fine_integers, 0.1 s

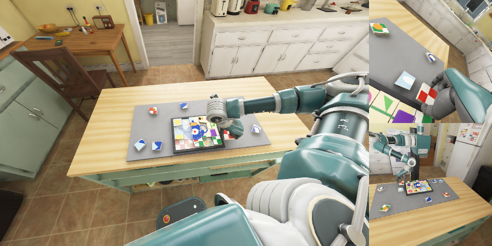R 344 -336 52, 0 1 -100, -26 -97 -1, 25, tips 15 19 124, 15 75 125, 6 44 67, -10 40 60, -21 40 54. Base. Camera 120 -30 578, 55 -19 -81, -33 -94 0
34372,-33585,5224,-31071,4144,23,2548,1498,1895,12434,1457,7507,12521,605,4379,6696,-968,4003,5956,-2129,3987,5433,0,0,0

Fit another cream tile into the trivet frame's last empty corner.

35384,-28029,5769,-30911,3848,120,1049,1529,2740,12323,1539,6676,12416,605,4379,6473,-970,4105,5724,-2125,4086,5281,18,8,2
